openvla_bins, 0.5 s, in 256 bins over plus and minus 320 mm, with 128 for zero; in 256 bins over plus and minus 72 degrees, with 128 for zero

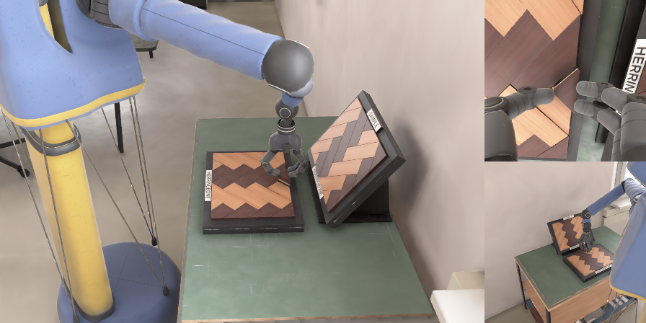R 147 45 1753, 1 83 56, 100 -3 3, 30, tips 0 -27 159, 15 25 160, -15 25 160. Base. Camera 1094, 0 -83 -55

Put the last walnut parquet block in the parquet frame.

127 131 129 128 128 128 25 128 128 128 128 128 128 128 128 128 128 128 128
